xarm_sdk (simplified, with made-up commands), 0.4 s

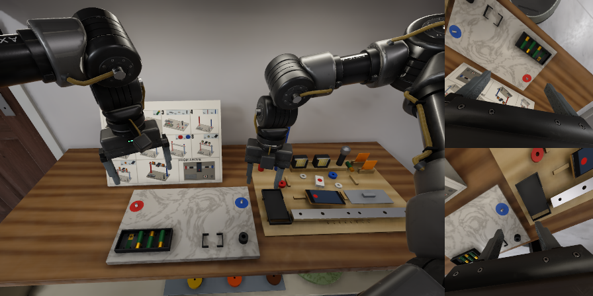R 438 -299 148, -6 7 -100, -60 -80 -2, 64. L 528 -6 225, 0 0 -100, 0 100 0, 110. Base. Head -24 38. Camera 129 -35 567, 72 -33 -61, -41 -91 0
right.set_servo_cartesian([437.8, -298.7, 148.1, -179.1, 5.3, -36.9])
right.set_gripper_position(496)
left.set_servo_cartesian([527.9, -6.3, 224.8, -180.0, 0.0, -180.0])
left.set_gripper_position(850)
base.move(0.0, 0.0, 0.0)
head.move(-24.4, 37.7)

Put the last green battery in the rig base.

right.set_servo_cartesian([443.2, -396.8, 147.8, -178.9, 0.7, -14.6])
left.set_servo_cartesian([527.5, -7.2, 224.9, -180.0, 0.0, -180.0])
